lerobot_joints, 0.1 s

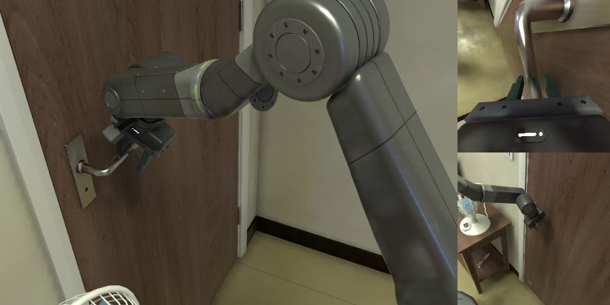R joints 60 49 63 3 43 78, 364 -639 983, 25 -36 -90, 59 -68 44, 42. Torso joints 461. Camera 434 118 1544, -27 -75 -60, -94 34 -1
{"j1.pos": 59.9, "j2.pos": 48.5, "j3.pos": 62.5, "j4.pos": 2.7, "j5.pos": 43.0, "j6.pos": 78.2, "grip.pos": 38, "t1.pos": 460.8}

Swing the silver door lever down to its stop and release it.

{"j1.pos": 57.8, "j2.pos": 46.8, "j3.pos": 65.9, "j4.pos": -9.1, "j5.pos": 40.1, "j6.pos": 85.9, "grip.pos": 46, "t1.pos": 460.8}
